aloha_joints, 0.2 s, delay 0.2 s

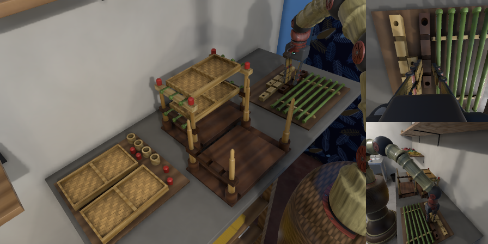R joints 46 49 23 54 0 54 43, 555 -551 46, 0 -1 -100, -100 -1 0, 28. Torso joints 245. Base. Camera 25 516 811, 60 -44 -67, -66 -74 -10
[0.810, 0.852, 0.395, 0.945, -0.003, 0.940, 0.750, 0.21, 0.245, 0.000, 0.000, 0.000]

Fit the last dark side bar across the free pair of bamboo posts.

[0.811, 0.862, 0.398, 0.942, -0.003, 0.930, 0.749, 0.21, 0.245, 0.000, 0.000, 0.000]
